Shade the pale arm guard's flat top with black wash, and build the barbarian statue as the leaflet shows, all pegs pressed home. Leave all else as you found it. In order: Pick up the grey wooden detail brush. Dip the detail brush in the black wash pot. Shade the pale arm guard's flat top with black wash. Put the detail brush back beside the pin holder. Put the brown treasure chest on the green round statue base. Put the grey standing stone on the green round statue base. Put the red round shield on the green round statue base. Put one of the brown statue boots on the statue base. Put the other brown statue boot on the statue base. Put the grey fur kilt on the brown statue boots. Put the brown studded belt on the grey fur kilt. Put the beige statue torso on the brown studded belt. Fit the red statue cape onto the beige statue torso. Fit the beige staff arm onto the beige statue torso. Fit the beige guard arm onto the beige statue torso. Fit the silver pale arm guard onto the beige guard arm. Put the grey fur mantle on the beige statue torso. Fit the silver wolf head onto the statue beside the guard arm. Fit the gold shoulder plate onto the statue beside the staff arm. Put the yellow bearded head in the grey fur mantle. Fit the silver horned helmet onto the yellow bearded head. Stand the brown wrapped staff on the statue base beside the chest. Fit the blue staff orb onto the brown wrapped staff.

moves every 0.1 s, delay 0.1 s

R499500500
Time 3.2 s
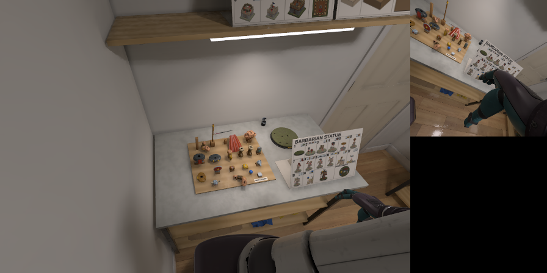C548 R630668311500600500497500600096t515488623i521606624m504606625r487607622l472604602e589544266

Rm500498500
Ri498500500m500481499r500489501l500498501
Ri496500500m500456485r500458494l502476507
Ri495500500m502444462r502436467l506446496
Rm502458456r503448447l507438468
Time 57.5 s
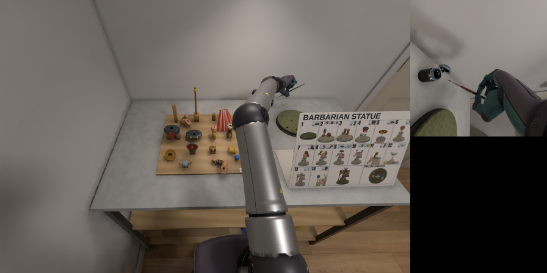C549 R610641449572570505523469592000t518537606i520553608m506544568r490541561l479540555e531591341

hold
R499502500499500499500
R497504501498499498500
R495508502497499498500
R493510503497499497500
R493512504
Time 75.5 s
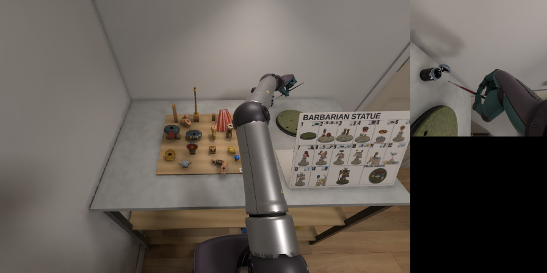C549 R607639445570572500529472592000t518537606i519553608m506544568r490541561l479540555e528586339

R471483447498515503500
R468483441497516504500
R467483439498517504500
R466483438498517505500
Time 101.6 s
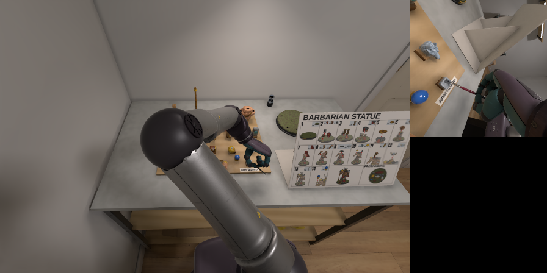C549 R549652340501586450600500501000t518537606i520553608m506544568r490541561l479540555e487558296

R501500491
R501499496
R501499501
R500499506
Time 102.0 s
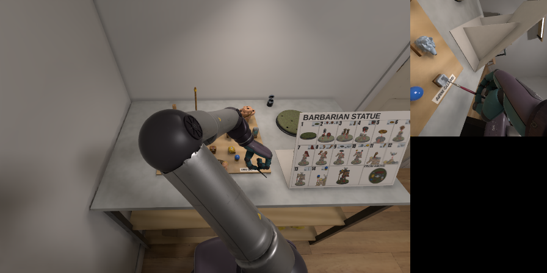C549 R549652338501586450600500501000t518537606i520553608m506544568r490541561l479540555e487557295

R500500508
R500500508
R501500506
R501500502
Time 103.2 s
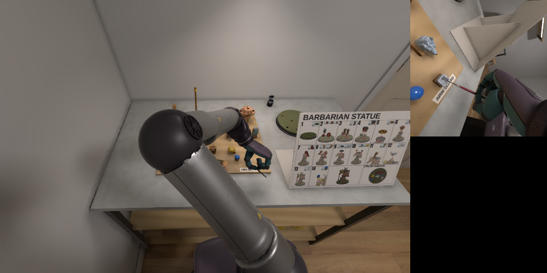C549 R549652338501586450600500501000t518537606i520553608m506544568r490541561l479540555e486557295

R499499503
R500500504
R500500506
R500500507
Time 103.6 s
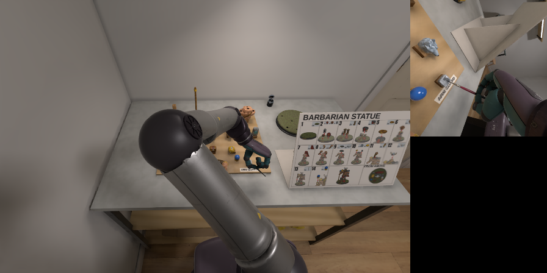C549 R549652339501586450600500501000t518537606i520553608m506544568r490541561l479540555e486558296

R500499506
R501499501
R501499497
R501500493
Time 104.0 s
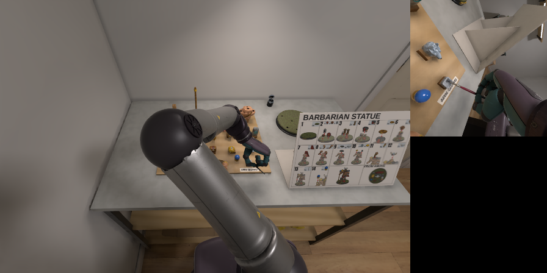C549 R549652341501586450600500501000t518537606i520553608m506544568r490541561l479540555e486558297

R501500493
R501500496t501502500
R501500501
R500499505
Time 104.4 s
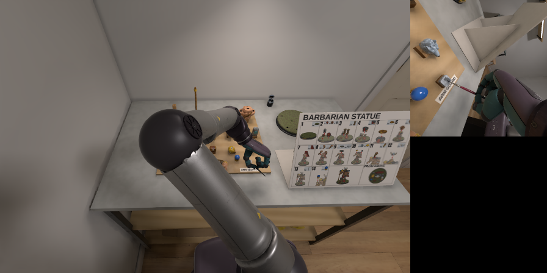C549 R548652339501586450600500501000t518537606i520553608m506544568r490541561l479540555e486558296

R500499506
hold
R501498502
R501496501
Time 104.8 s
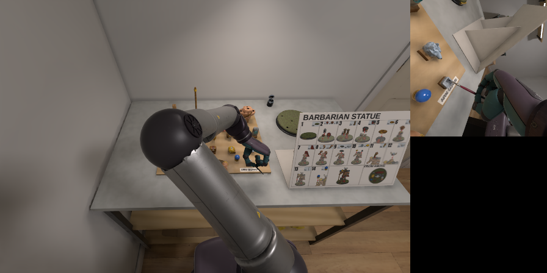C549 R548651341501586450600500501000t519537607i520553608m506544568r490541561l479540555e486558297

R501494500e498501498
R501490499
R501486499
R501481499
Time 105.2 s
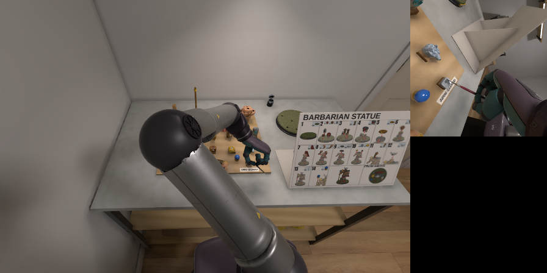C549 R548648341501586450600500501000t519537607i520553608m506544568r490541561l479540555e486558296

R501475499500499500500
R501466500499495499500
R501456502498491498500
R504446507498487497500
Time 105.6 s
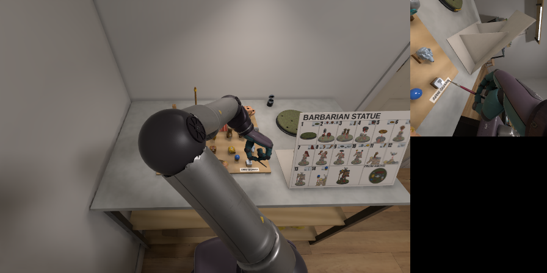C549 R548636342505586449600498508000t519537607i520553608m506544568r490541561l479540555e488553290

R509440514498484496500
R516443525498483495500
R523451536498483495500
R529466547498482495500
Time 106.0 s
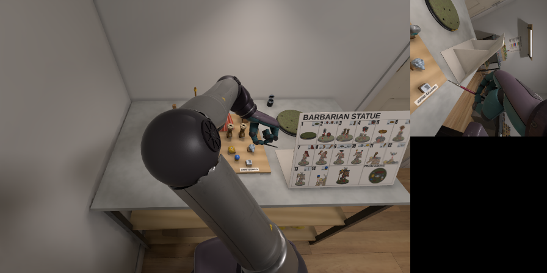C548 R555616355518584449597494524000t519537607i520553608m506544568r490541561l479540555e495544291

R531479550498483495500
R524490537499488496500
R514496520
hold
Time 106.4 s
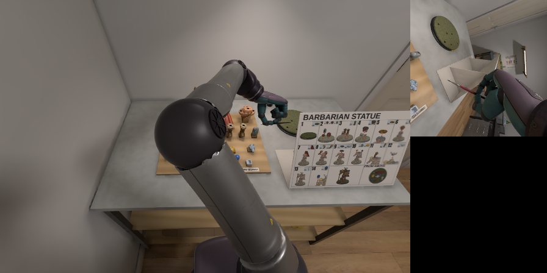C549 R561614362529582451592491538000t519537607i520553608m506544568r490541561l479540555e495550293

hold
hold
R512503518500494499500
R523507537500488497500
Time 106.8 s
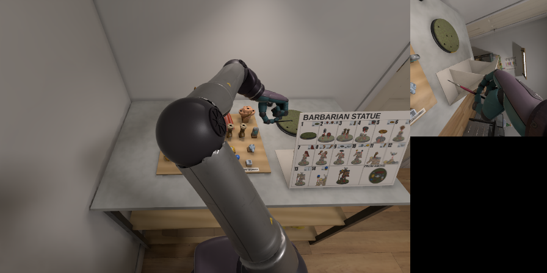C549 R563614366531582453590490542000t519537607i520553608m506544568r490541561l479540555e495551294

R533511553499483496500
R536513557500482495500
R536513557500482495500
R536513557501482495500
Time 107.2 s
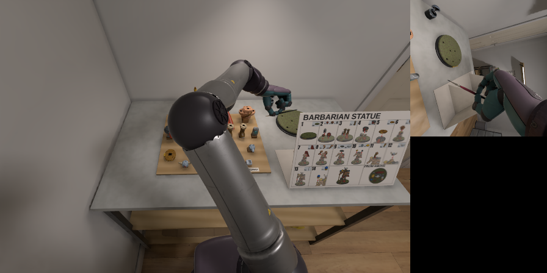C549 R574618382543580458581486557000t519537607i520553608m506544568r490541561l479540555e498557307

R536514557501482495500
R537514557501482495500
R537514557501482495500
R537513557502481495500
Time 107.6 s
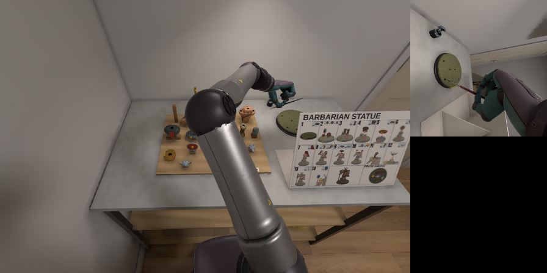C549 R586623402555577468567482572000t519537607i520553608m506544568r490541561l479540555e504564319

R537513557502481495500
R537513557502481495500
R537514557503482496500t500502498i500498499
R537514556503482496500
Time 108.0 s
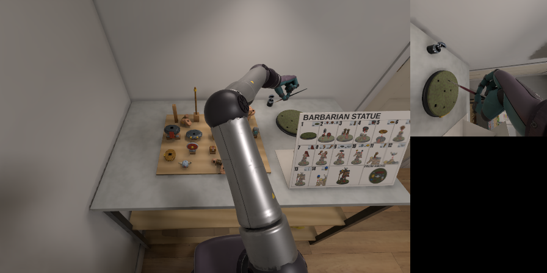C549 R600628424565574483548478585000t519537606i520553608m506544568r490541561l479540555e515572330

R536513554503482496500
R534513551503483496500
R529512544503485496500
R523512535503488497500
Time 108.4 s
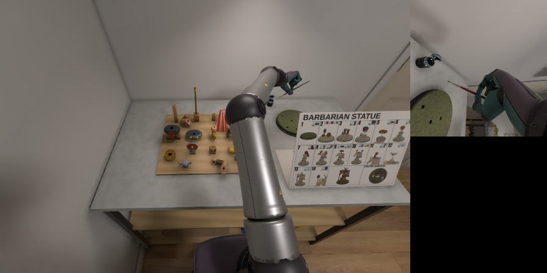C549 R610631440570571495532474591000t518537606i520552608m506544568r490541561l479540555e528582338

R512515524502490498500
R502520516502492498500
R495521510502494499500
R492519507
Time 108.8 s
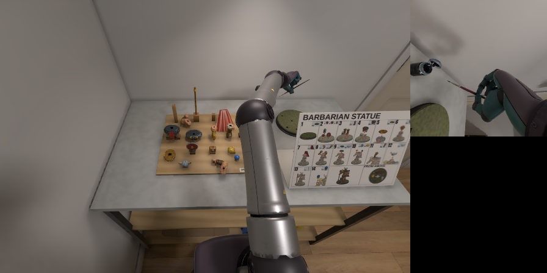C549 R612638447572569504522472593000t518537606i520552608m506544568r490541561l479540555e533588341

R493513505
R495508503
R497504501
hold
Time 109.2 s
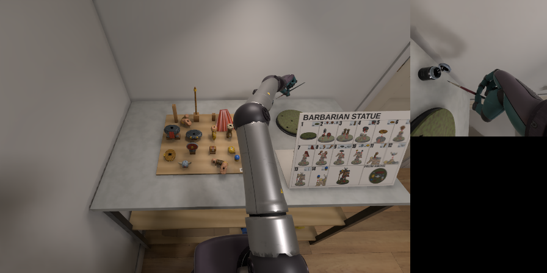C549 R610641449572569505521471593000t518537606i520552608m506544568r490541561l479540555e532591342

hold
hold
R498503501500501499500
R495508503500502498500
R492512505
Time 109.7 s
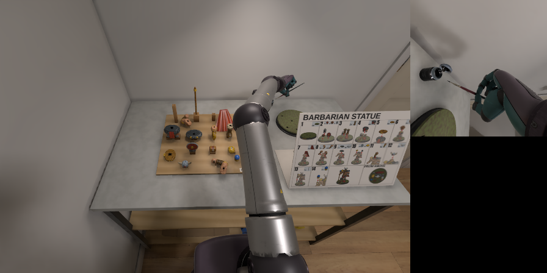C549 R609643449572569504522471593000t518537606i520552608m506544568r490541561l479540555e531593342

R491514505
R491515505501501499500
R491515506
R492516506
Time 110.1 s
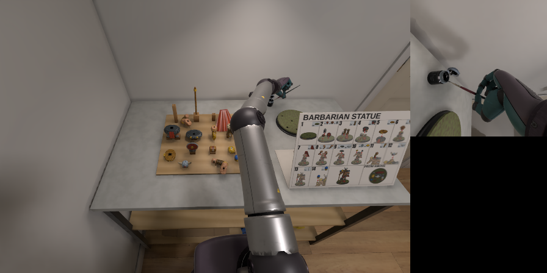C549 R606648452573568504523470593000t518537606i520552608m506544568r490541561l479540555e530598344

R492514505
R494511503
R496507502
hold
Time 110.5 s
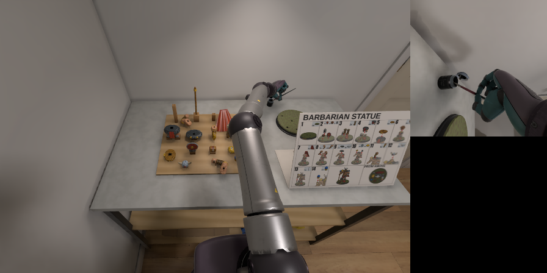C549 R604652453574568504523470593000t518537606i520552608m506544568r490541561l479540555e530602344

R500500499
R503495497
R505489495
R509482492
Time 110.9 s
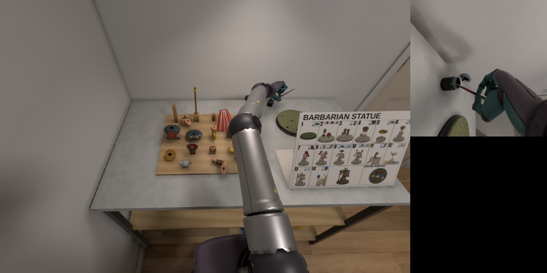C549 R604652453574568504523470593000t518537606i520552608m506544568r490541561l479540555e530601344

R512477490
R513474489499501500500
R511473488499503501500
R505476484499506502500
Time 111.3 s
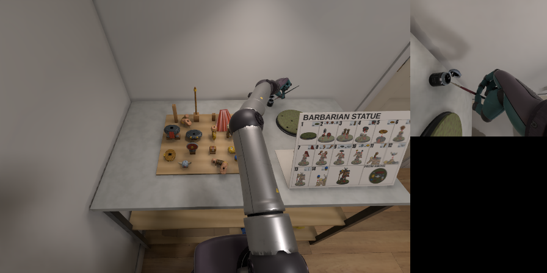C549 R608644451574568503523471593000t518537606i520552608m506544568r490541561l479540555e531595343

R497480478499508502500
R486485468499510502500
R478488459498512503500
R472490449498514503500
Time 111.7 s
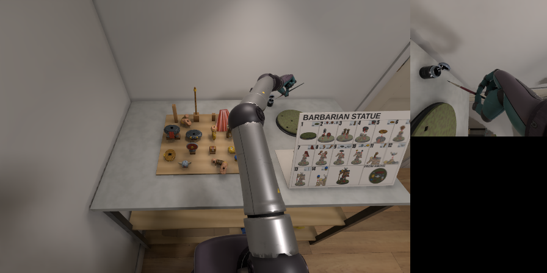C549 R606638443572569496532472591000t518537606i520552608m506544568r490541561l479540555e523587339

R469490444498516504500
R468490441498518504500
R468490440498518505500
R468490439497518505500
